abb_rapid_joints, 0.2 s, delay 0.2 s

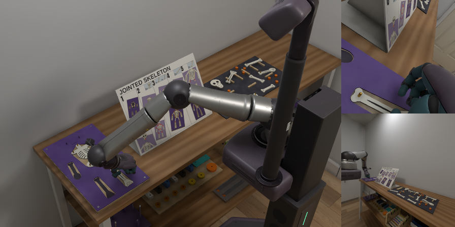R joints -50 75 19 52 141 -90 -15, 418 419 41, 9 0 -100, 0 -100 0, 11, tips 17 29 107, 18 65 108, 6 43 74, -10 41 66, -21 39 59. Torso joints 736. Base. Camera -564 1021 1364, 57 -49 -66, -65 -76 0
MoveAbsJ [-50.2,74.6,19.1,52.4,140.8,-89.7,-14.7], vmax, fine, tool0;
g_MoveTo 10.6;
Set_thumb [17.3,28.7,106.9];
Set_index [17.7,65.4,108.0];
Set_middle [6.4,43.2,73.7];
Set_ring [-9.8,40.7,66.3];
Set_little [-21.1,39.5,59.2];
Set_torso [735.7];
Set_base [0.0,0.0,0.0];

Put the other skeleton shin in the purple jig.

MoveAbsJ [-41.4,61.7,19.1,70.9,145.7,-86.1,-10.3], vmax, fine, tool0;
Set_thumb [17.3,28.8,106.9];
Set_index [17.8,65.5,108.0];
Set_middle [6.4,43.8,73.2];
Set_ring [-9.8,40.7,66.4];
Set_little [-20.8,39.5,59.2];
Set_base [0.0,0.1,0.0];
